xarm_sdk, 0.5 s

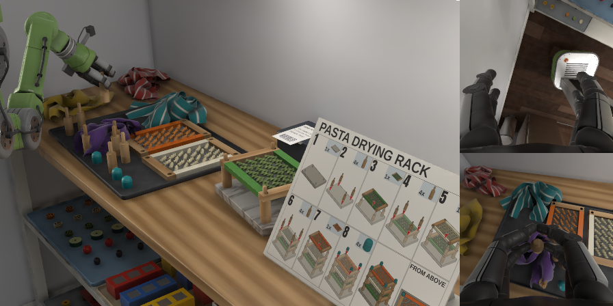R 591 -19 190, 69 -8 -72, -12 -99 0, 0, tips 18 -5 146, 18 7 146, -18 19 146, -18 -17 147. L 246 437 68, 0 0 -100, 0 -100 0, 126, tips 18 74 147, 18 -74 147, -18 -74 147, -18 74 147. Base. Camera -744 -1438 803, 73 55 -41, 58 -81 -5
right.set_servo_cartesian([591.2, -18.5, 189.9, -179.8, -44.1, -7.1])
right.set_gripper_position(0)
right.move_thumb(18.5, -5.4, 146.2)
right.move_index(18.4, 7.4, 146.1)
right.move_middle(-18.4, 19.2, 146.4)
right.move_ring(-18.4, -17.2, 146.5)
left.set_servo_cartesian([246.0, 437.5, 67.7, 179.9, 0.1, 0.0])
left.set_gripper_position(850)
left.move_thumb(18.4, 74.0, 146.6)
left.move_index(18.4, -74.1, 146.5)
left.move_middle(-18.4, -74.1, 146.5)
left.move_ring(-18.4, 74.1, 146.5)
base.move(0.0, 0.0, 0.0)

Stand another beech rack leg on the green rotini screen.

right.set_servo_cartesian([578.5, -143.7, 191.5, -180.0, -44.1, -25.3])
right.move_thumb(18.5, -3.4, 145.2)
right.move_index(18.4, 3.6, 144.3)
right.move_middle(-18.4, 14.8, 145.0)
right.move_ring(-18.4, -11.7, 144.9)
left.set_servo_cartesian([246.1, 437.4, 67.8, 180.0, 0.1, 0.0])
base.move(-0.2, -0.1, 0.0)
